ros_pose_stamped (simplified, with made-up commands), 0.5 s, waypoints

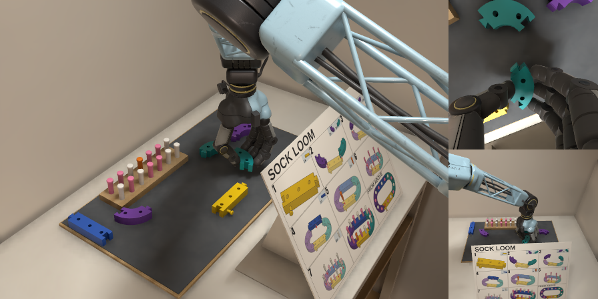R 737 -350 63, -3 -6 -100, -47 -88 7, 25, tips 0 -23 175, 30 19 177, 0 25 178, -30 19 177. Base. Camera 205 522 823, 45 -67 -59, -82 -57 2
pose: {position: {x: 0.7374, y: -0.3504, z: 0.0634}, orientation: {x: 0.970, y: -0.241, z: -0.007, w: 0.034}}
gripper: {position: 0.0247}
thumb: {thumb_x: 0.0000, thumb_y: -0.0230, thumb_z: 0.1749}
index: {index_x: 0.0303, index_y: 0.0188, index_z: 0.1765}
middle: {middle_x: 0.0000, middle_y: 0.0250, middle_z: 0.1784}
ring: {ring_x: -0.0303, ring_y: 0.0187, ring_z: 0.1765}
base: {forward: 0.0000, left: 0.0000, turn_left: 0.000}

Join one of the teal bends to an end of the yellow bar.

pose: {position: {x: 0.7397, y: -0.3319, z: 0.0626}, orientation: {x: 0.923, y: -0.382, z: -0.011, w: 0.034}}
gripper: {position: 0.0099}
thumb: {thumb_x: 0.0000, thumb_y: -0.0124, thumb_z: 0.1711}
index: {index_x: 0.0303, index_y: 0.0158, index_z: 0.1753}
middle: {middle_x: 0.0000, middle_y: 0.0135, middle_z: 0.1751}
ring: {ring_x: -0.0303, ring_y: 0.0158, ring_z: 0.1753}
